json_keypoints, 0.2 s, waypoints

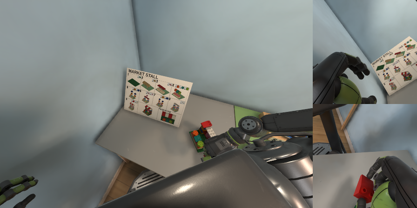R 123 -297 105, 0 0 -100, -4 100 0, 27, tips 16 18 107, 16 76 108, 6 44 63, -10 42 56, -22 42 51. L 198 302 271, 55 -54 -64, -45 46 -77, 42, tips 15 -18 124, 24 -76 126, 6 -75 125, -10 -40 66, -21 -39 59. Base. Head -19 51. Camera 90 -25 636, 60 -21 -77, -32 -95 0
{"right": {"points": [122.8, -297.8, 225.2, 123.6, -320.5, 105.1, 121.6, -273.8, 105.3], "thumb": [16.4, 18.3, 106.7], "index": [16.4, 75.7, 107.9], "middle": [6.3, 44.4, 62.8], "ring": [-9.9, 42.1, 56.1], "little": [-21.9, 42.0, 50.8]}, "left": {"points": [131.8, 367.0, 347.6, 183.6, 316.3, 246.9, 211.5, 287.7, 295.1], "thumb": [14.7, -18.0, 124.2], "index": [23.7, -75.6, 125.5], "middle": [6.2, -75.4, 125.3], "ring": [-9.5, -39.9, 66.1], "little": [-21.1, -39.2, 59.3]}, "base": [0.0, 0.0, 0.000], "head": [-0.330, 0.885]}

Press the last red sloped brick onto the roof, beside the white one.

{"right": {"points": [154.6, -328.6, 249.0, 154.1, -344.1, 128.9, 155.0, -312.0, 129.0], "thumb": [16.1, 23.6, 105.8], "index": [17.3, 70.6, 105.7], "middle": [6.3, 44.5, 62.7], "ring": [-10.4, 41.6, 56.7], "little": [-21.5, 41.6, 51.0]}, "left": {"points": [132.6, 366.8, 348.0, 183.7, 316.3, 246.9, 212.1, 287.8, 294.8], "thumb": [14.7, -18.1, 124.2], "index": [24.2, -76.3, 125.5], "middle": [6.1, -75.2, 125.3], "ring": [-9.5, -39.9, 66.3], "little": [-20.8, -39.3, 58.4]}, "base": [0.5, 0.4, 0.000]}
